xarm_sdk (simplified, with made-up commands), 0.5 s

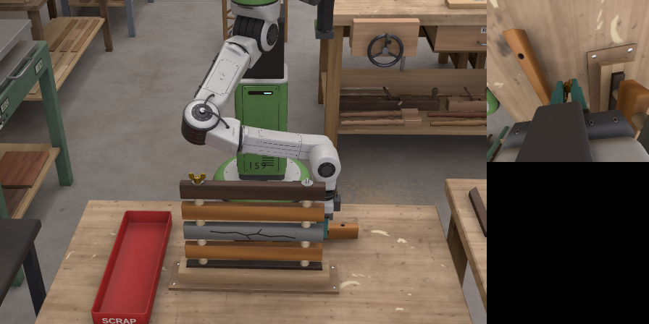R 725 193 824, -1 0 -100, 100 0 -1, 16. Base. Camera 2206 87 1967, -85 -6 -53, -6 100 -2
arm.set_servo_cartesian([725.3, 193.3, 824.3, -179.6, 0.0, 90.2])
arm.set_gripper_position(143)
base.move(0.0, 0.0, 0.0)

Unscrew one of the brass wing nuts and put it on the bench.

arm.set_servo_cartesian([725.6, 194.3, 756.4, -180.0, -0.3, 89.7])
arm.set_gripper_position(3)
base.move(0.1, -0.2, 0.0)
